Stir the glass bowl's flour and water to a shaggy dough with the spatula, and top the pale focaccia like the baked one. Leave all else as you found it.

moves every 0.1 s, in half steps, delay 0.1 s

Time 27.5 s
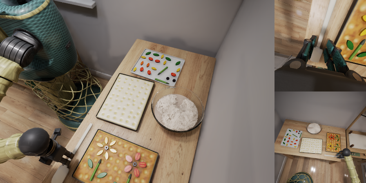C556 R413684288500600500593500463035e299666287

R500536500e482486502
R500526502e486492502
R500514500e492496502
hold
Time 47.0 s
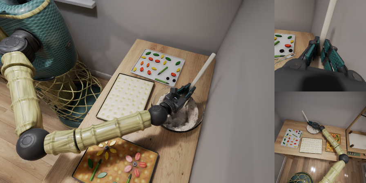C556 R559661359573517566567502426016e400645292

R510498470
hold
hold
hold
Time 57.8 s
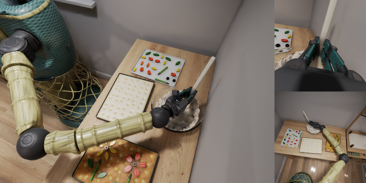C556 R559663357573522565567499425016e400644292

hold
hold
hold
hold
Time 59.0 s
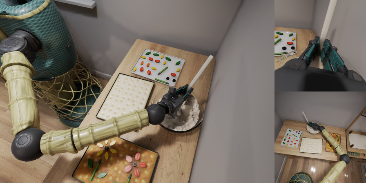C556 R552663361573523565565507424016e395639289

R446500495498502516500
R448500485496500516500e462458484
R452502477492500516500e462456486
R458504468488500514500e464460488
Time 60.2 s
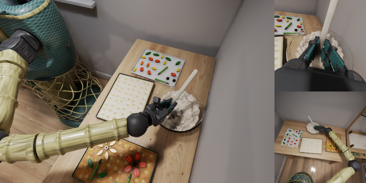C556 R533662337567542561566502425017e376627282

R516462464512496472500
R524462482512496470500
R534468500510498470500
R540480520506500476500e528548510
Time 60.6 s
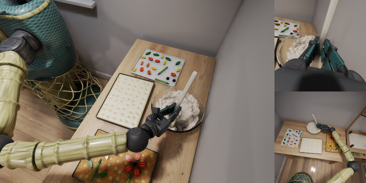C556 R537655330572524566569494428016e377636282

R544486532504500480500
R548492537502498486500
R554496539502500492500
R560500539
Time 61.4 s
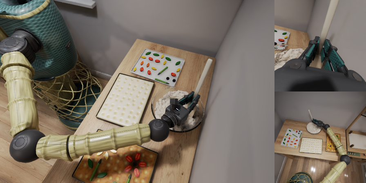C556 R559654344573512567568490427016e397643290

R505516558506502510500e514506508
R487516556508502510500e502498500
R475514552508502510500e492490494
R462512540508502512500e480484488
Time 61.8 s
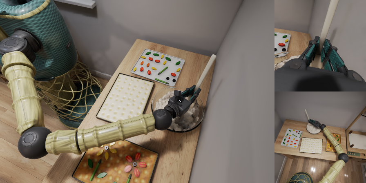C556 R560659357574515566567499426016e400642292

R454508530506500514500e472472484
R446506519504500514500
R446506507502502514500
R444502497500500514500
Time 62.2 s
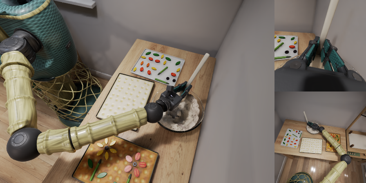C556 R550661363573519566565508425016e393635288

R444502489498500516500
R446502481496500514500
R450500473494500512500
R456500464490500510500
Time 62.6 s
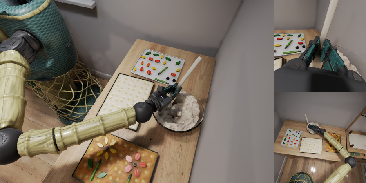C556 R539661360571527565564514424016e386628285

R462502460488498510500e464472490
R469502452488498508500e470480492
R479502446488498504500
R487498444486496500500
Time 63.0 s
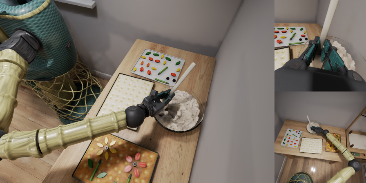C556 R531662351569536563563512423016e377621283

R497496444486494498500
R505494442490494494500
R509490446492496492500
R506492466
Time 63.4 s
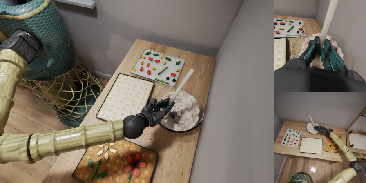C556 R530661338568540562566504425016e374621282

R500496488498500498500
hold
hold
hold
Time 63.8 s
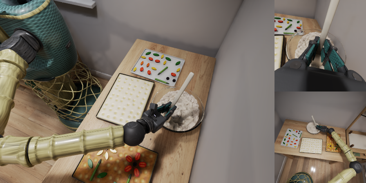C556 R531660334568538562567501426016e373622281

R500500502
hold
R500498500
R510486488502498490500
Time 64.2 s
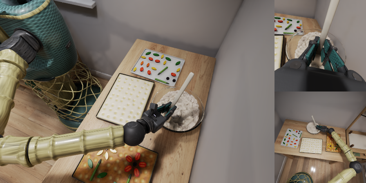C556 R531660334568539562567501426016e373622282

R522474476506496478500
R532470480510496474500e512556500
R536472496510498472500e522552504
R540478516508498474500e528544506
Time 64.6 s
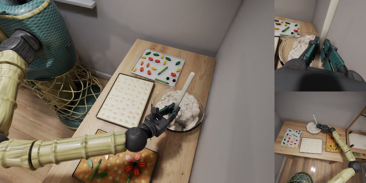C556 R536655330571525566569495427016e376631282

R544482530504498478500
R548490537500500484500
R552498537500500490500
R556498539502500496500
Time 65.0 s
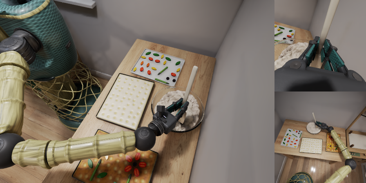C556 R546653336573513567568486428016e386637285

R560504539504502502500
R558510541504502506500
R550516545504502508500
R533524552504502510500e538502520
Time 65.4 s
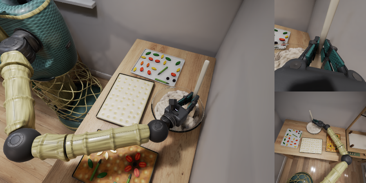C556 R558654343573513567568489428016e396637290

R513526556504502510500e522504512
R491526554504502512500
R475524550504502514500
R464520540506502516500
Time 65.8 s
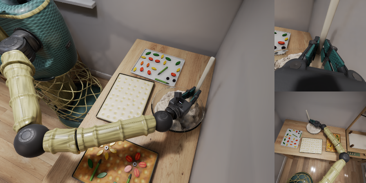C556 R560660356573517566567498426016e401635292

R458512532506502518500
R452508521502502518500
R448504511500502518500
R446502499498502518500
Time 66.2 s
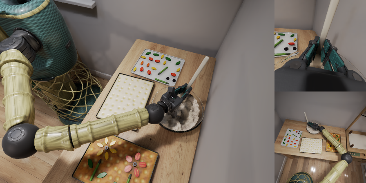C556 R553663361572523565566507425016e397629290

R448502489496502518500
R450502479492502516500e460444490
R454504472490500516500
R460504462486498514500
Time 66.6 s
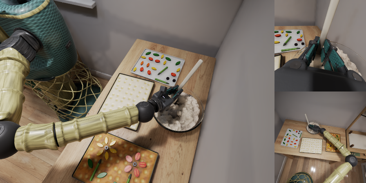C556 R540664358570535562562513423016e387615287

R468502456484496510500
R477502450484496506500
R487502446484496502500
R495496442488494496500
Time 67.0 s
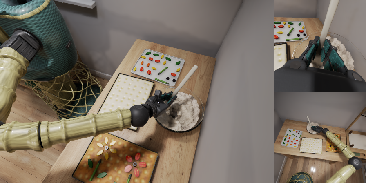C556 R534665348566545560563509423016e382608286

R497488440492494492500
R485474452504496486500
R474460470516498480500
R474456494522500478500e450566477
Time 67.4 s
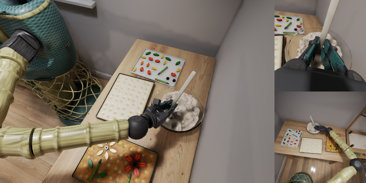C556 R531661337568540562566504425016e374616283

R486460516526502480500
R504470532526504486500
R518476540524504492500
R530484546518502496500
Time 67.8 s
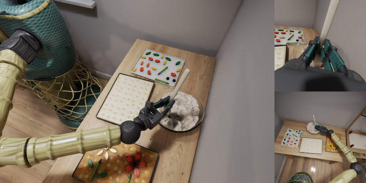C556 R530655339572521566566508425016e371624281

R539492550514500498500
R543496554508500498500
R541500556502502496500
R541504558498500494500
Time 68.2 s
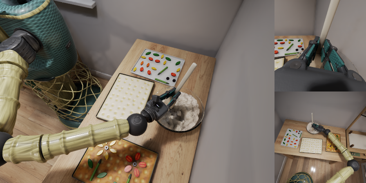C556 R538652351573512567566514426016e382629284

R543506558496500494500
R548512545494500496500e556518521
R554516531492500496500e556520523
R556520507492500494500e550512523
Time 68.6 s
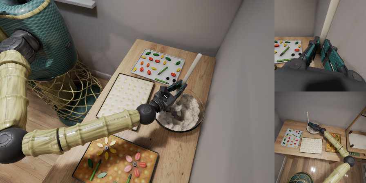C556 R549655362573512567566509426016e394632289

R554518491490498494500e544510522
R544514474488498494500e534506518
R534512462488500494500e522500512
R518506474492502496500
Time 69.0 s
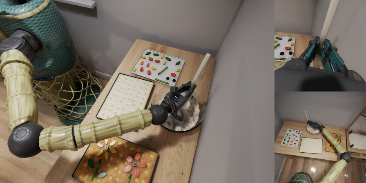C556 R559659358573515567568500426016e402633293

R506500490
hold
hold
R500500502
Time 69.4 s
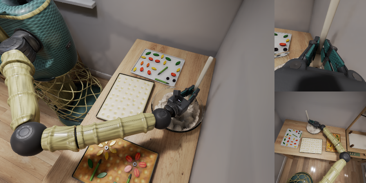C556 R561659356573515566567498426016e402633293

hold
hold
R502500486494498498500
R506504462488498498500
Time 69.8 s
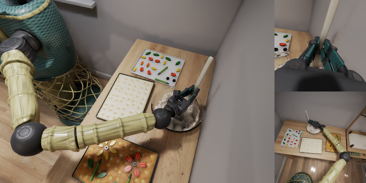C556 R561659356573516566567498426016e402633293

R501506448484498498500
R493506446482498500500
R481504448484498502500
R473500450484498504500
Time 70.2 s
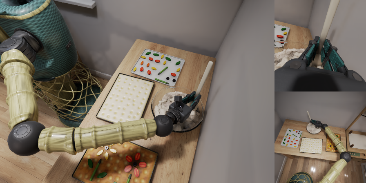C556 R561661345572522565569488428016e400628292

R466502454486498508500
R460502458490500510500e464472484
R454500466492502512500e458474482
R450500473494502514500
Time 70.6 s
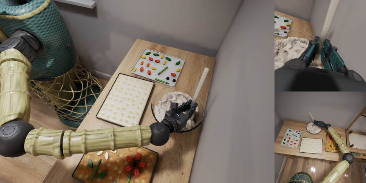C556 R553662335571532563569486429016e393622288

R446502485498502516500
R444498493502504514500
R440494499504504512500
R438490507506504512500
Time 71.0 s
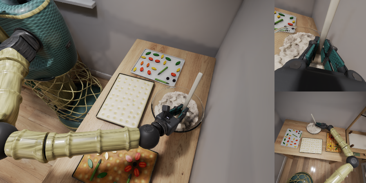C556 R541662331569538561569493428016e382616285

R442484513512504506500
R448476521518504498500
R464472528524502492500
R484470534526502488500
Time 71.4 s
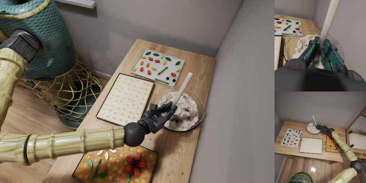C556 R530659334570534562566501425016e373617282

R506474540524502490500
R522480542522502494500
R532486546518502496500e532534506
R541492548514500498500
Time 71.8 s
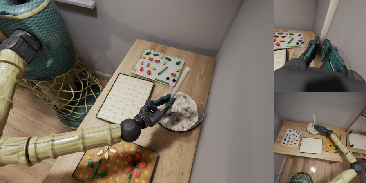C556 R532653343573517566565511425016e374626281

R543498552508500498500
R543500556502500496500
R541506560498500496500
R543510558496500496500
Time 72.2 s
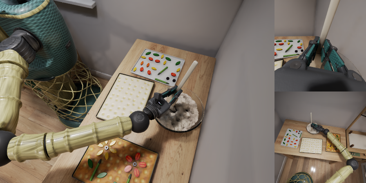C556 R541653354573512567566513426016e385629285

R548518545492500496500
R554522529490500496500
R554524505488500496500
R552526487488500496500
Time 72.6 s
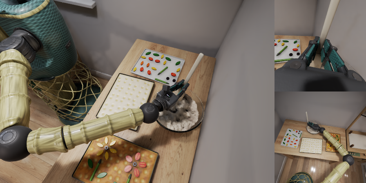C556 R552657363573514567567507426016e397630290

R540524470486498498500
R528520458482498500500e516492510
R513512452480498500500e510482506
R503510452480498500500
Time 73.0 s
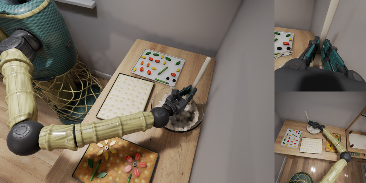C556 R560663355572521566568497427016e402628293

R495506452480498500500
R487504452480498502500
R477504452482498506500
R468504454484498510500
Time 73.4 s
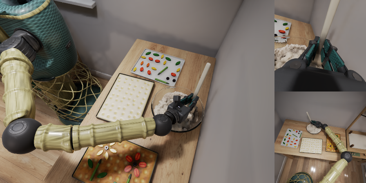C556 R558664344571530564569488429016e400621292

R460504462486500514500
R456502470490502516500
R452502481494504518500
R448504491498504520500e464458492
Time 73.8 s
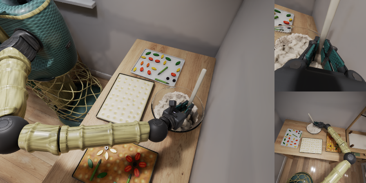C556 R550665337568542561570489430016e393612290

R446504503500506520500e464462492
R446502513502508518500
R462500512502506514500
hold
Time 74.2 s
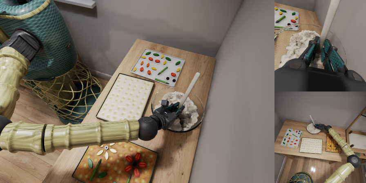C556 R540666337566548558568497426017e387607288

R498498504
hold
hold
R498498502
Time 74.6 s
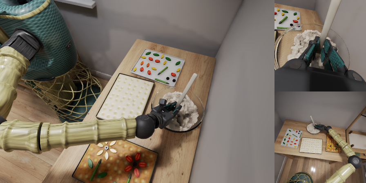C556 R538666338565550558567499426016e386605288

hold
hold
hold
hold
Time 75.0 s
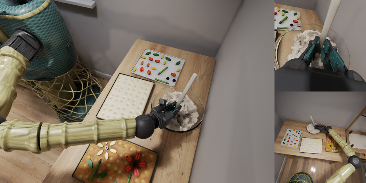C556 R538666338565550558567499426016e386605288

hold
hold
hold
hold
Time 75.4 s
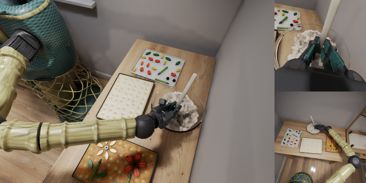C556 R538666338565550558567499426016e386605288

hold
hold
hold
hold
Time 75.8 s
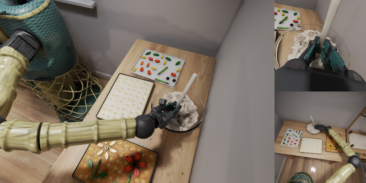C556 R538666338565550558567499426016e386605288

hold
hold
hold
hold
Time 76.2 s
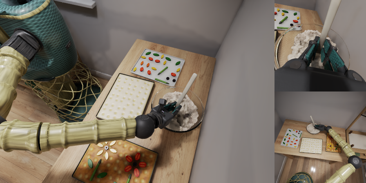C556 R538666338565550558567499426016e386605288

hold
hold
hold
hold
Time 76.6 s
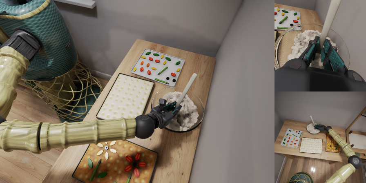C556 R538666338565550558567499426016e386605288

hold
hold
hold
hold
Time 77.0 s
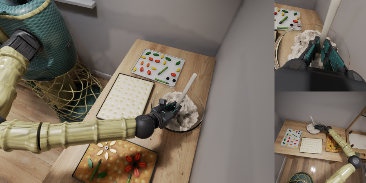C556 R538666338565550558567499426016e386605288

hold
hold
hold
hold
